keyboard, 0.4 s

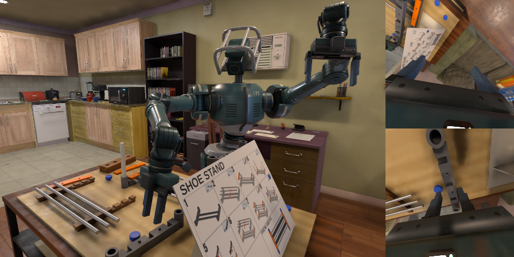R -108 343 525, -17 97 -18, 74 1 -67, 38. L 406 -9 663, -14 94 -31, 97 7 -23, 110. Base. Camera 436, 0 20 98, 100 0 0

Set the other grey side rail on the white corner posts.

R> f18
